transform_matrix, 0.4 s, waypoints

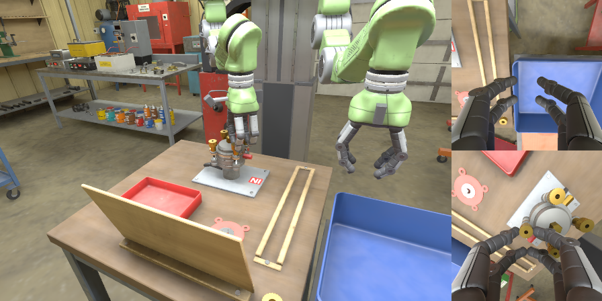R 433 52 957, 0 0 -100, -75 -66 0, 20, tips 19 -18 147, 18 18 147, -18 7 143, -18 -7 143. L 482 337 980, 0 0 -100, 0 100 0, 32, tips 18 24 146, 18 -24 146, -18 -24 146, -18 24 146. Base. Camera 975 296 1251, -78 -42 -47, -45 89 -5
right matrix: 0.659 -0.752 0.001 0.433 -0.752 -0.659 -0.001 0.052 0.002 0.000 -1.000 0.957; gripper: 0.020; thumb: 0.019 -0.018 0.147; index: 0.018 0.018 0.147; middle: -0.018 0.007 0.143; ring: -0.018 -0.007 0.143
left matrix: -1.000 0.004 0.001 0.482 0.004 1.000 0.001 0.337 -0.001 0.001 -1.000 0.980; gripper: 0.032; thumb: 0.018 0.024 0.146; index: 0.018 -0.024 0.146; middle: -0.018 -0.024 0.146; ring: -0.018 0.024 0.146
base: 0.000 0.000 0.000

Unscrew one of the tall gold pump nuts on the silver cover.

right matrix: -0.227 -0.974 0.000 0.449 -0.974 0.227 0.005 0.057 -0.005 0.001 -1.000 0.957; gripper: 0.024; thumb: 0.019 -0.019 0.147; index: 0.018 0.020 0.146; middle: -0.018 0.014 0.144; ring: -0.018 -0.013 0.144
left matrix: -1.000 0.004 0.000 0.482 0.004 1.000 0.000 0.337 0.000 0.000 -1.000 0.980
